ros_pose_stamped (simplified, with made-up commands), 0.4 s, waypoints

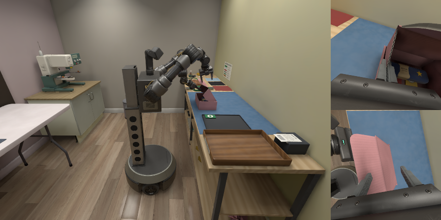R 564 68 261, 29 32 -90, 96 -9 28, 80. L 553 195 125, 86 -7 -51, -6 -100 3, 2. Base. Camera 100 -1305 615, 5 90 -42, 100 -6 -2
right_pose: {position: {x: 0.5645, y: 0.0676, z: 0.2607}, orientation: {x: -0.703, y: -0.676, z: -0.221, w: 0.014}}
right_gripper: {position: 0.0796}
left_pose: {position: {x: 0.5528, y: 0.1947, z: 0.1248}, orientation: {x: 0.870, y: -0.018, z: 0.493, w: 0.027}}
left_gripper: {position: 0.0018}
base: {forward: 0.0000, left: 0.0000, turn_left: 0.000}

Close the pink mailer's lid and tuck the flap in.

right_pose: {position: {x: 0.5635, y: 0.0677, z: 0.2160}, orientation: {x: -0.711, y: -0.674, z: -0.195, w: 0.043}}
right_gripper: {position: 0.0798}
left_pose: {position: {x: 0.5530, y: 0.1948, z: 0.1238}, orientation: {x: 0.874, y: -0.014, z: 0.485, w: 0.025}}
left_gripper: {position: 0.0000}
